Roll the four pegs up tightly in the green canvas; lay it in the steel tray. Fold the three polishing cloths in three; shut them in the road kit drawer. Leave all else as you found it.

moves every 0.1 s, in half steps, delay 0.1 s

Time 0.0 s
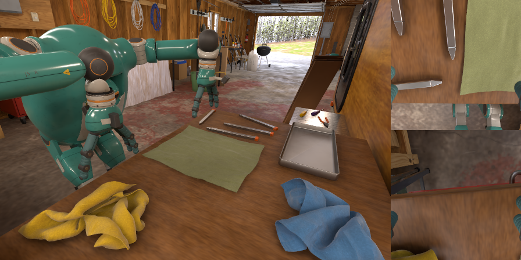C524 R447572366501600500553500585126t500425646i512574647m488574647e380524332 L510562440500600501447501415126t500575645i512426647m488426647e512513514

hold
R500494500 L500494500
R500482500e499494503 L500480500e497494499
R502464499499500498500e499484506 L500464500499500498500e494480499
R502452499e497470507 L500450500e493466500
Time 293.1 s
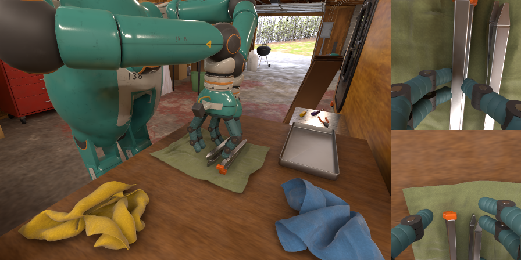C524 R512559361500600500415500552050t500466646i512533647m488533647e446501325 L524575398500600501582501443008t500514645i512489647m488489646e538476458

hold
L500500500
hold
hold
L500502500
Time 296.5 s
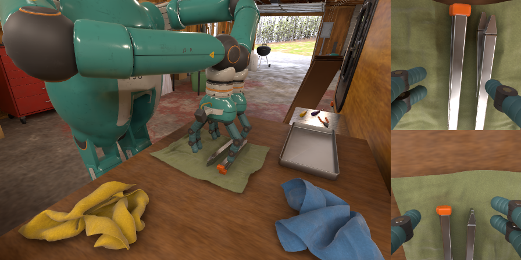C524 R513564367500600500415499552078t500452646i512546647m488547647e449504328 L527571399500600499583500444067t500542645i512459647m488459647e539474462

R510508527 L518498517500494500500
R511508529 L518498517500494500500
R512508528 L517500516500496500500
R511508526 L516500514500496500500
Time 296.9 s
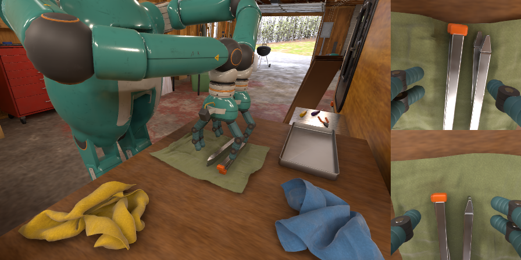C524 R515566372499600500415499552078t500452646i512546647m488547647e452505331 L530571403500600499585500447069t500544645i512457647m488457646e540473466

R510510524 L512500511t500504500i500496500m500496500
R511516521 L511506510
R511522521 L510512508t500504500
R509524518 L508516505
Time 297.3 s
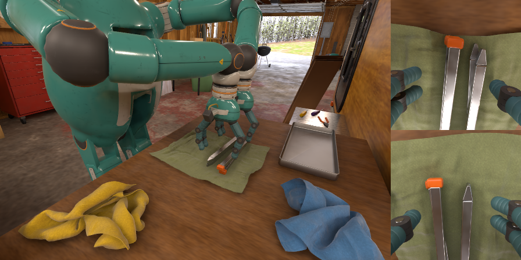C524 R518569378499600500415499552078t500452646i512546647m488547647e456507335 L533571405500600499585500448076t500547645i512454647m488454646e541473468

R507526515 L505520504
R504528507 L501524502
R499528503 L500526500
R498524501 L500522500
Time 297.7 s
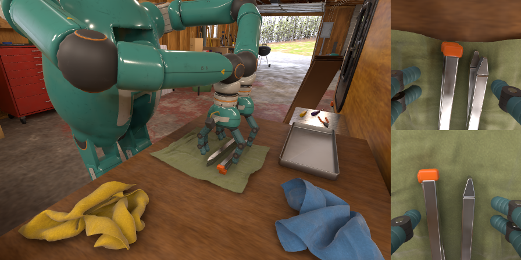C524 R519575380499600500415499552078t500452646i512546647m488547647e458510338 L534576406500600499585500448077t500548645i512454647m488454646e541476468

R500518500 L500518500
R500510500 L500510500
L500504500
hold
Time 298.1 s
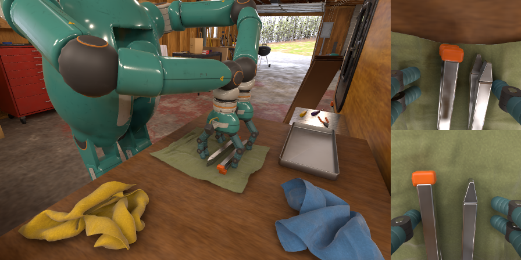C524 R519578380500600500415500552078t500452646i512546647m488547647e457512339 L534579406500600499585500448078t500548645i512453647m488454646e541478467

hold
Rt500509500i500492500m500493500 Lt500491500i500508500m500509500
Rt500513500i500488500m500489500 Lt500487500i500512500m500512500
Ri500488500m500489500 Lt500488500i500512500m500512500
Rt500496500i500488500m500489500 Lt500488500i500512500m500512500
Ri500488500m500488500 Lt500489500i500512500m500512500
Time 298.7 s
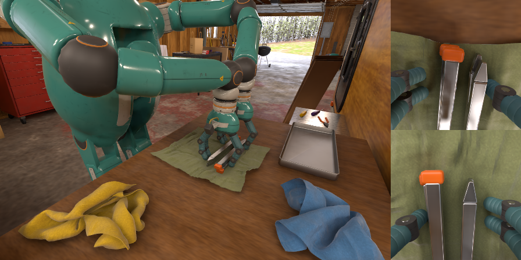C524 R519578380500600500415500552059t500462646i512537647m488539647e457512339 L534579406500600499585500448057t500537645i512462647m488464646e541479467

Ri500487500m500487500 Lt500488500i500512500m500512500
Ri500494499m500487499 Lt500490500i500512500m500510500
Ri500494499m500493499 Lt500489497i500509498m500509498
Ri500496500m500493499 Lt500478491i500517494m500518494
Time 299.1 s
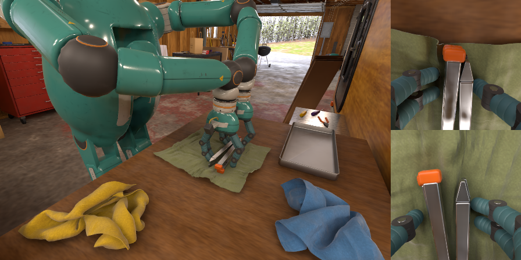C524 R519578380499600500415499552053t500455646i512523647m488527647e457512339 L534579406500600499585500448032t500525646i512475647m488476647e541479467

Rt500506499i500496499m500495498 Lt500472487i500522492m500523492
Rt500519497i500488496m500487496 Lt500476489i500519493m500519493
Rt500531493i500480492m500480492 Lt500478491i500518494m500517494
Rt500530492i500478492m500478492 Lt500480492i500517495
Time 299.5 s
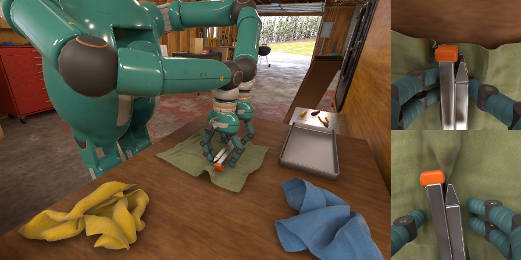C524 R519578380499600500415499552039t500461645i512517645m488518645e457512339 L534579406500600499585500448022t500519644i512479646m488481646e541478468

R500500500t500525492i500481493m500481493 Lt500481492i500515495m500515495
Rm500481494 Lt500482493
Rt500525491i500481493m500481493 Lt500483494i500514496m500513496
Rm500481493 Lt500484494i500513496
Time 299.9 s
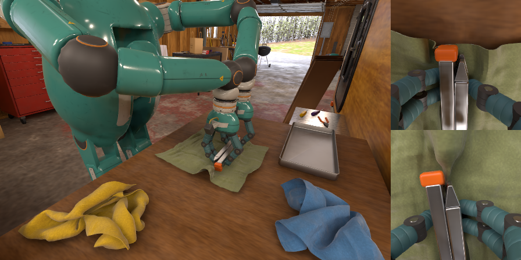C524 R519578380500600500415500552022t500471644i512509644m488511644e457512339 L534579406500600499585500448022t500519644i512479646m488481646e541478468

hold
R500500500t500524492 L500500500t500485495i500512496m500512497
Rt500522493i500483493m500483493 Lt500486495
R500496500t500521494i500484494m500484494 L500496500i500511497m500511497
R502492499t500521494i500485494m500485494 L500492500t500487496
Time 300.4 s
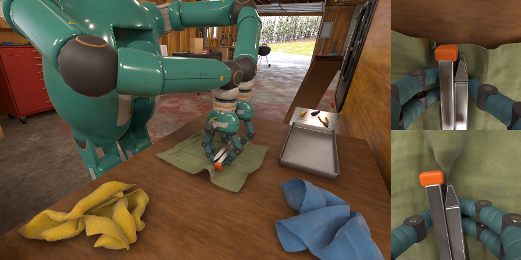C524 R519578380499600500415499552022t500470644i512509645m488510645e457512339 L534579406500600499585500448023t500519644i512479646m488480646e541478468

R502488499t500520494i500486494 L500488500t500488496i500510497m500510497
R502486499t500519495i500487495m500486495 L500486500t500489497i500510497m500509497
R500486500t500517495i500488495m500487495 L500486500t500490497i500509497
R500492500t500516496i500489496m500488496 Lt500491497i500508497m500508497
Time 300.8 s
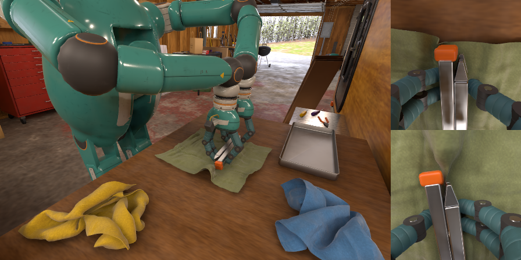C524 R519576380499600500415499552023t500470645i512508645m488510645e457511338 L534577406500600499585499448023t500520645i512479647m488480646e541477468

Rt500515496i500490496m500489496 Lt500501501i500502500m500501500
Rt500514497m500490496 L500500500
Rt500513497i500491496m500491496 Li500503500m500501500
Rt500512498i500492497m500492497
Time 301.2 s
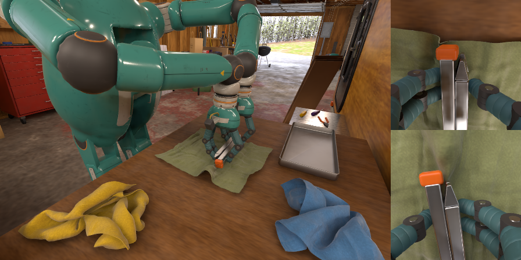C524 R519575380499600500415499552023t500469645i512508646m488510646e457511338 L534576406500600499585500448026t500522646i512478647m488480647e541476468

Rt500511497i500493497 Li500504499
Rm500493497 Lt500496499m500502500
R500498500t500510498i500494498 Lt500492497i500505498m500504499
L500498500t500489496i500508498m500507498
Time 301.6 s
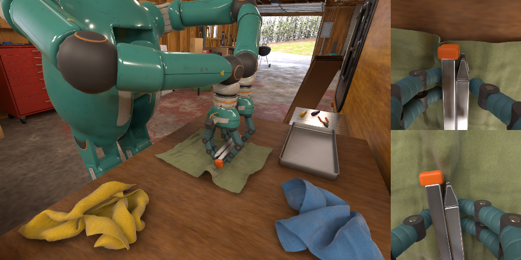C524 R519575380499600500415499552024t500469645i512509646m488510646e457511338 L534576406500600499585500448026t500522646i512479647m488480647e541476468

R499496498t500509498m500494498 L499496498t500488496i500508497m500507497
R498494497 L498494497i500509497m500508497
R497494495 L499494494t500488496i500510497
R494494494t500508498i500494498 L497494492m500508498
